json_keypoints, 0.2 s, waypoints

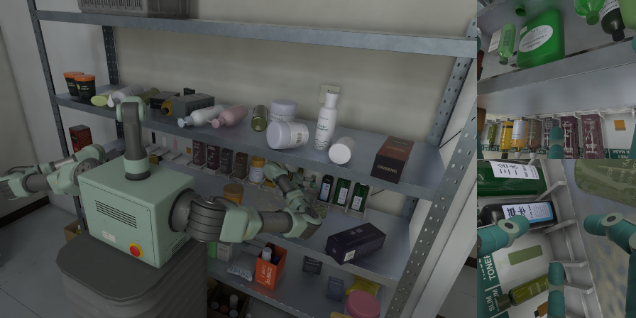R 663 -358 1076, 60 -53 -61, -21 63 -75, 60, tips 0 -38 147, 33 19 146, -33 19 147. L 326 395 1026, 46 -25 -85, 2 96 -27, 142, tips 0 82 147, 71 -41 147, -71 -41 147. Base. Camera -487 -551 1766, 81 39 -44, 45 -89 5
{"right": {"points": [591.7, -295.3, 1148.3, 671.6, -383.5, 1105.6, 654.8, -333.3, 1045.5], "thumb": [0.0, -37.9, 146.7], "index": [33.2, 18.7, 146.3], "middle": [-33.3, 18.7, 146.6]}, "left": {"points": [270.1, 424.2, 1128.1, 327.4, 472.8, 1004.4, 324.3, 316.7, 1047.7], "thumb": [0.0, 82.0, 146.6], "index": [71.1, -41.0, 146.5], "middle": [-71.1, -41.0, 146.6]}, "base": [0.0, 0.0, 0.000]}

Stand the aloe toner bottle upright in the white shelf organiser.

{"right": {"points": [578.6, -296.2, 1155.6, 641.4, -387.4, 1094.2, 639.8, -321.9, 1047.8], "thumb": [0.0, -37.7, 146.7], "index": [33.7, 19.3, 146.3], "middle": [-33.8, 19.3, 147.0]}, "left": {"points": [270.0, 424.0, 1128.4, 327.3, 472.7, 1004.7, 324.1, 316.5, 1047.9]}, "base": [0.0, 0.2, 0.000]}
